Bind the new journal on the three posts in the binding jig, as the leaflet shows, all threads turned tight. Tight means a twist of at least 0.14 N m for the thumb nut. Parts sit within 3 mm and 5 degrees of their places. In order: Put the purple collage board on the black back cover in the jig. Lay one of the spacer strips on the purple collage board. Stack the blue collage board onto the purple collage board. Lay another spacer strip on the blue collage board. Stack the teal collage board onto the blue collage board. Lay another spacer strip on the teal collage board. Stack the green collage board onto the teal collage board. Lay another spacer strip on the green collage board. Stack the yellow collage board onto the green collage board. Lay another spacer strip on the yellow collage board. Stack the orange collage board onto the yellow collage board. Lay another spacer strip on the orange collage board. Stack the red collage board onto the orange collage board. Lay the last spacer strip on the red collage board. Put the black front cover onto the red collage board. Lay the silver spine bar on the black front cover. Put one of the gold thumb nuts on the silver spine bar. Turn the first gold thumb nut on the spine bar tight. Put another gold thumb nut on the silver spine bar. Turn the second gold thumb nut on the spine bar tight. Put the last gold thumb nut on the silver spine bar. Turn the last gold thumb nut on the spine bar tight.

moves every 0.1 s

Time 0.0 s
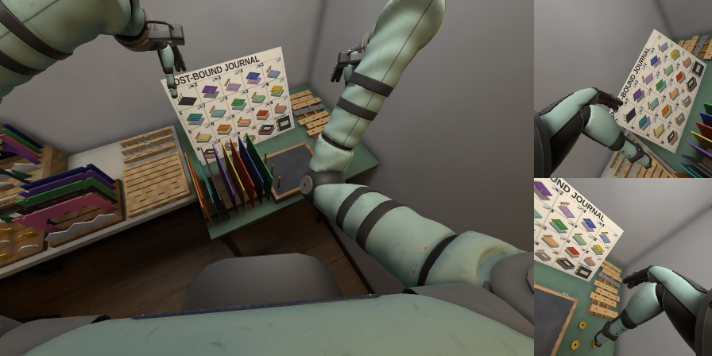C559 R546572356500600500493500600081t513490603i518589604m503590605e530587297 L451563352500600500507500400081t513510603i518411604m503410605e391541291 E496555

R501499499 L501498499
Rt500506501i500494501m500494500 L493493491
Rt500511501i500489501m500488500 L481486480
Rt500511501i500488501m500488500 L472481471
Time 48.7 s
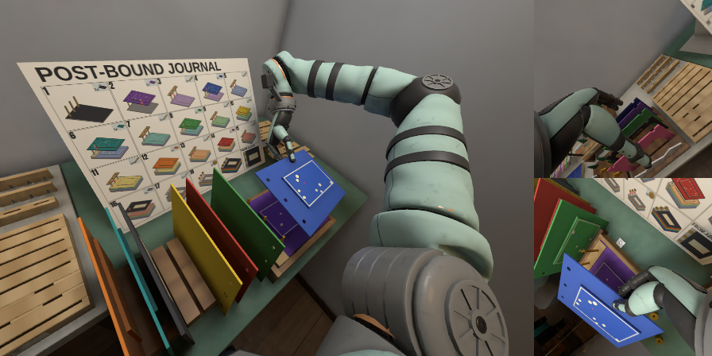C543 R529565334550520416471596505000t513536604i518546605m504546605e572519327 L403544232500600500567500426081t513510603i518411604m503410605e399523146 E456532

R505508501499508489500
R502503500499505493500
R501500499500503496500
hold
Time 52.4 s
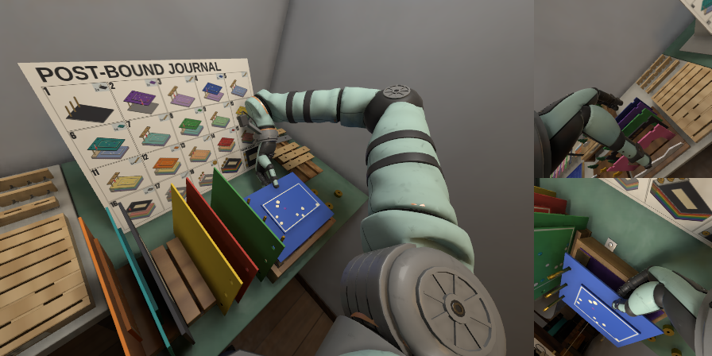C543 R524582330546509412488599504000t513536604i518546605m504546606e565526331 L403544232500600500568500426081t513510603i518411604m503410605e399523146 E456532

Rt503517493i499491496m500496498
R501499501501500502500t500506498i500497499m500498499
R501498504502500504500t499499500i500501500m500500499
R501498507503500505500t499499500i500501500m500501500
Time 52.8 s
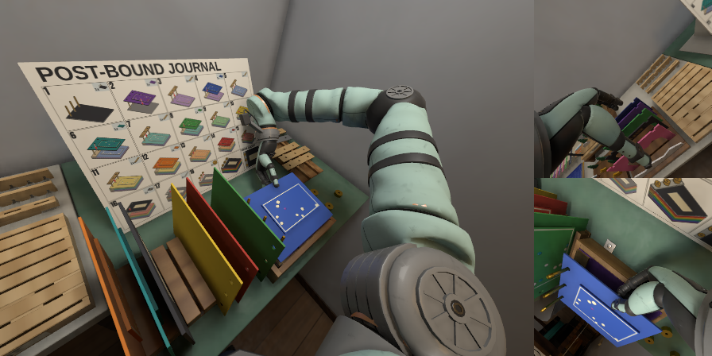C543 R524582331545513412484598506000t514534605i519548606m504547606e566526331 L403544232500600500567500426081t513510603i518411604m503410605e399523146 E456532

R501499511504500506500t499498499i500501499m500501499
R501501512505500507500t500498499i500502499m500502499e499498500
R501501512506500508500t500493500i500506500m500505500
R499497512506499509500t500493500m500505500
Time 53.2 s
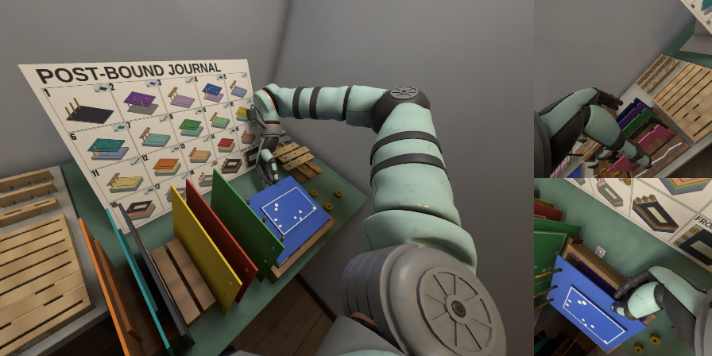C543 R524584336543525413473595514008t513530604i518552605m504551606e568526330 L403544232500600500568500426081t513510603i518411604m503410605e399523146 E456531

R498494511506499509500i499503500
R499495507505500506500i499500500m499501500
hold
hold
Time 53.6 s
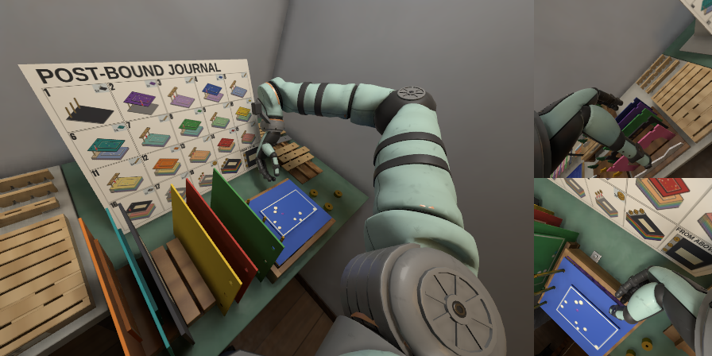C543 R523583339542532415466592519014t513527604i518553605m503553606e569526330 L403544232500600500568500426081t513510603i518411604m503410605e399523146 E456532

hold
R503493505505500504500t500493500i500506500m500506499
R506486513511500507500
R509483521515500508500m500505500
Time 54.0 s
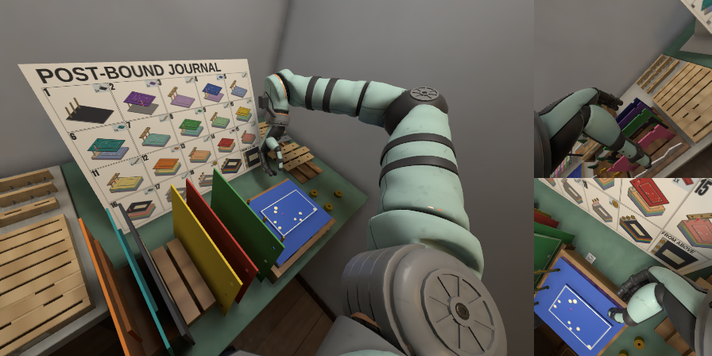C543 R524580344539544419460587529024t513521604i518558605m503558605e573524328 L403544232500600500568500426081t513510603i518411604m503410605e399523145 E456532

R509484528516500509500
R508486533516500509500
R506488537516500509500
R503490539516500509500
